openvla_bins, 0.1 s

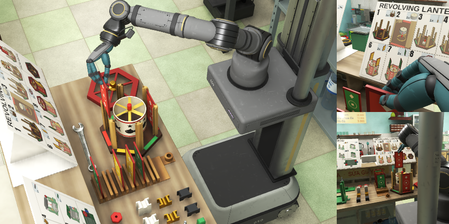R -200 -95 1597, 18 97 19, -92 23 -32, 1, tips 13 31 105, 18 44 106, 4 44 106. Base. Camera 1507, 1 -62 -78

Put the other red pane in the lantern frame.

128 130 130 128 128 128 1 128 128 128 128 128 128 128 128 128 128 128 128
